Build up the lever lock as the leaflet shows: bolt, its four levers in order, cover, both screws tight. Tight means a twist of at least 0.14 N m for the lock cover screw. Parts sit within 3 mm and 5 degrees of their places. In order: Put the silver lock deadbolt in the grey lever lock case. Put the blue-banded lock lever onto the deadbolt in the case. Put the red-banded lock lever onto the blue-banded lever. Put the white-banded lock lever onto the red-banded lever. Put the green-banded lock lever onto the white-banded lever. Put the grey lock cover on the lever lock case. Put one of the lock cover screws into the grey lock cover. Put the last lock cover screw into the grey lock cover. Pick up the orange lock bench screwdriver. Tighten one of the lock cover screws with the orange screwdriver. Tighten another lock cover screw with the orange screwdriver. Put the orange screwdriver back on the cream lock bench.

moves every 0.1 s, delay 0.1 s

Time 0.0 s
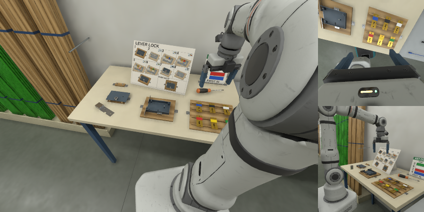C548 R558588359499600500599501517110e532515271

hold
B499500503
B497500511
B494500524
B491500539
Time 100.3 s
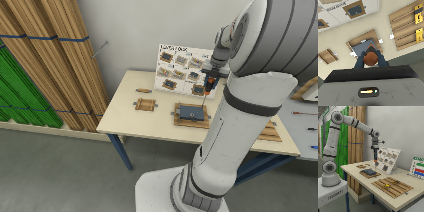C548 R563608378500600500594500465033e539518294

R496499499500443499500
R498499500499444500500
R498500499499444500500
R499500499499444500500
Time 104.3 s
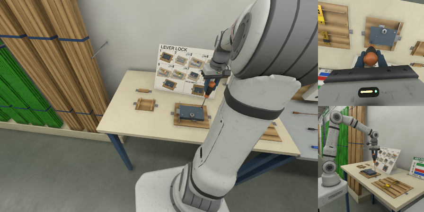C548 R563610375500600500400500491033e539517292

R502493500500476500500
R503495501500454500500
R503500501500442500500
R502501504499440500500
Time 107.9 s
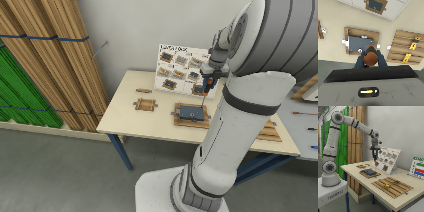C548 R562610378500600500600500500033e539518295

R503502499501559500500
R503502499501559500500
R503502498501559500500
R502502498501559500500
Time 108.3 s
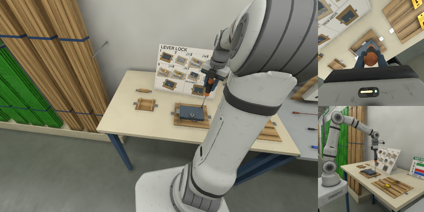C548 R563610378500600500567500426033e539518295

R502502497501560500500
R501502497501560500500
R501502497501559500500
R500502497501559500500
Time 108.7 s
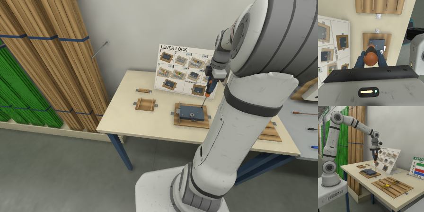C548 R564610377500600500489500401033e539518294

R499502497501559500500
R499502497501559500500
R498502498501559500500
R500502499500556501500
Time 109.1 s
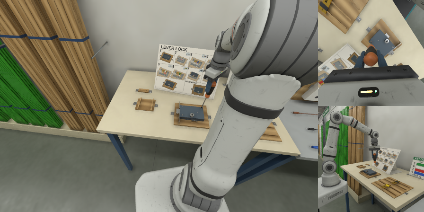C548 R564610376500600500419501442033e539517292

R499502500500536500500
R500502500500514500500
hold
R501502500500501500500
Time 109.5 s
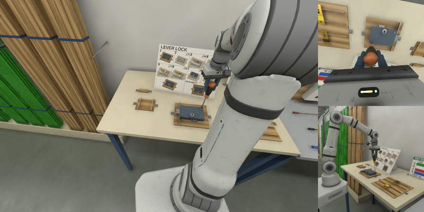C548 R563610375500600500400500490033e539517292

hold
R501501500
R501498500
R500494500500496499500
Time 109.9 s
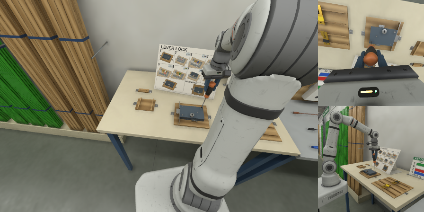C548 R563610375500600500400500491033e539517292

R501493501500476499500
R502495501500454499500
R503500501500442500500
R502501503499440500500
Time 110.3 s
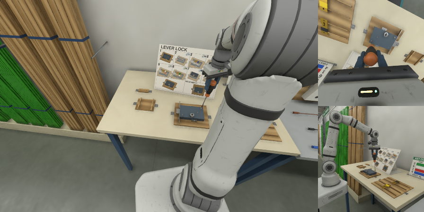C548 R564608376501600500409501459033e539517292

R501500503499440500500
R500499504499439500500
R500499502500439500500
R499500502500439500500
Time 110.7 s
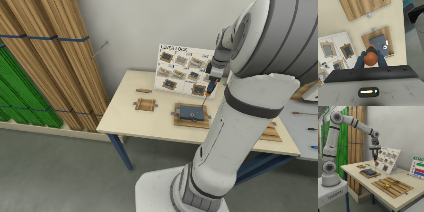C548 R564608377500600500473500404033e539517293

R499500503499439500500
R499500503499439500500
R498500503499440500500
R497499500500440500500
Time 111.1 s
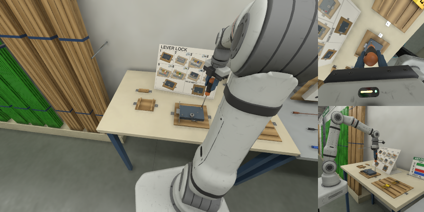C549 R564608378500600500557500418033e539518294

R495499499500439499500
R496499498500439499500
R497499500499439500500
R498500500499439500500
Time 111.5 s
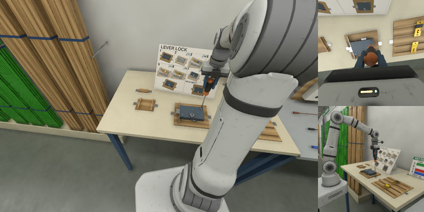C548 R562608378500600500600500491033e539518293

R498500499499439500500
R497500496500439499500
R499499496500440500500
R500500496500440500500
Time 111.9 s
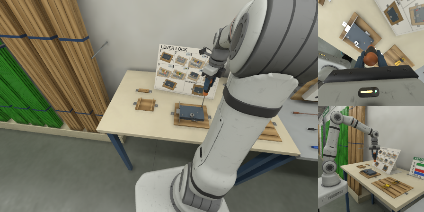C548 R561608377500600500570500571033e538517293

R501500498499439500500
R500500498499443499500
R501502498500464500500
R501504498
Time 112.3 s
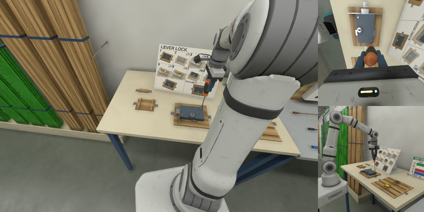C548 R561608376500600500492500600033e538517292

R500504501500508500500
R499504502500523500500
R500503502500539500500
R500502501501551500500
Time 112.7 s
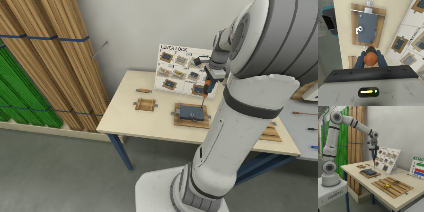C548 R561610376500600500495500600033e539517293

R500502503500558500500
R501502503500559500500
R501502503500559500500
R502502501501559500500
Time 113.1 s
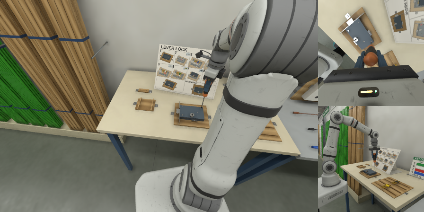C548 R562610377500600500566500575033e539518294

R502502501501559500500
R504502502500559501500
R504502501500559501500
R503502501500559500500
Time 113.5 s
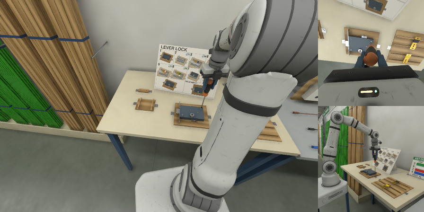C548 R562610378500600500600500500033e539518295

R503502499501559500500
R502502498501559500500
R502502498501559500500
R502502499500559500500
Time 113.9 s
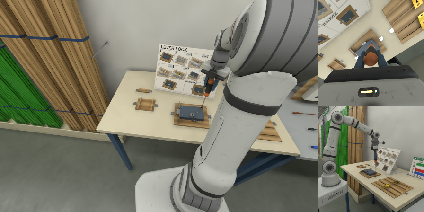C548 R564610378500600500567500426033e539518294

R503502499500559501500
R501502497501559500500
R501502497501559500500
R500502497501559500500
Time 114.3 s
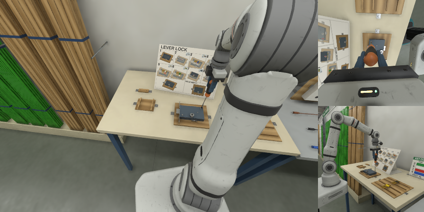C548 R564610377500600500489500401033e539518294

R499502497501559500500
R499502497501559500500
R499502497501559500500
R498502499500556500500
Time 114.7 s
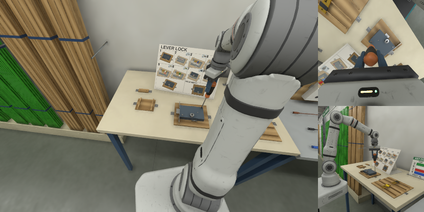C548 R564610376500600500419500442033e539517293

R499502499500536500500
R501502500500514500500
R501502500500503500500
hold
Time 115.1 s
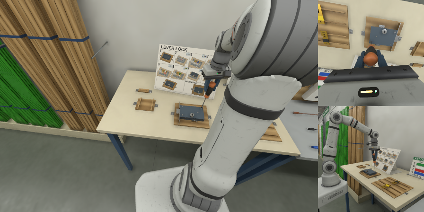C548 R563610375500600500400500490033e539517292

hold
R500498500
R501494500500496500500
R501493501500476499500
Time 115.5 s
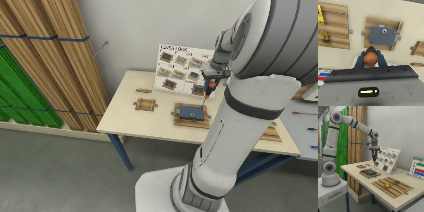C548 R563610375500600500400500491033e539517292

R502495501500454499500
R503499501500442500500
R502501503499440500500
R501500504499439500500
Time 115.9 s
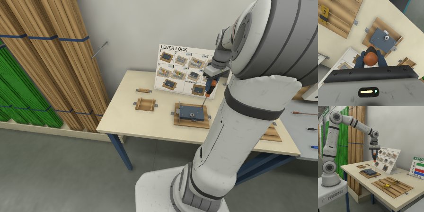C548 R564608376500600500414500449033e539517292

R500500504499439500500
R500500502500439500500
R500499501500440500500
R499499501500440500500
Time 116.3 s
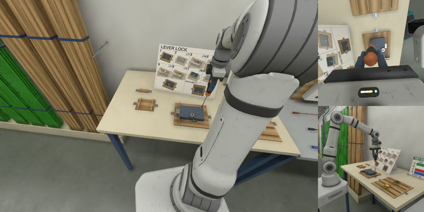C548 R564608377500600500495500400033e539518293

R496500503499439499500
R496500503499439499500
R498499502499439500500
R498499501499439500500
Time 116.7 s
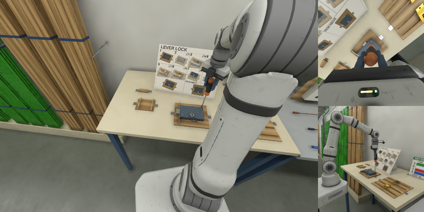C548 R563608378500600500573500432033e539518294

R498500499500439500500
R497500498500439500500
R498499497500440500500
R496500499499440499500
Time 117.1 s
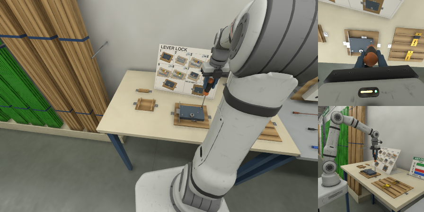C548 R562608378500600500599500514033e539518294

R497500499499439499500
R499500498499439500500
R501499495500439500500
R501499496500439500500
